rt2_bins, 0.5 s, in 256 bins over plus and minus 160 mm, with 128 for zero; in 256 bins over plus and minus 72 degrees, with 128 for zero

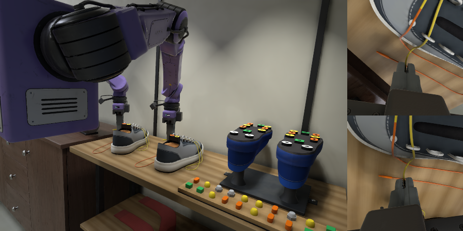R 562 -16 869, 2 -1 -100, -91 -40 -1, 4. L 512 268 869, 2 -2 -100, -75 -67 0, 4. Base. Camera -131 -578 1124, 77 61 -17, 63 -78 5

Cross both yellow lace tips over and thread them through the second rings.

0 129 104 163 119 121 228 255 137 106 162 121 119 229 255 128 128 128
